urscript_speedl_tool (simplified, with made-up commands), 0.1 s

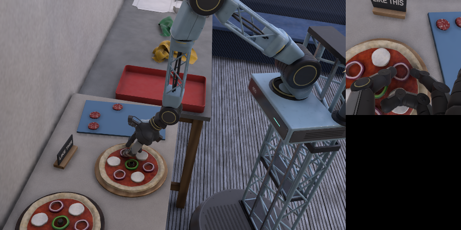R -56 1111 1143, -55 83 6, 11 0 99, 34, tips 0 -29 176, 30 128 154, 0 28 178, -30 -25 119. Camera 1162, 7 62 78, 99 -12 0

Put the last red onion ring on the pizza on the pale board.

speedl(in_tool([0.039, 0.000, -0.056, 0.00, 0.00, 0.00]), a=5)
rq_move(199)
set_thumb([0.000, 0.000, 0.000])
set_index([0.000, -0.010, 0.000])
set_middle([0.000, 0.000, 0.000])
set_ring([0.000, 0.000, 0.000])
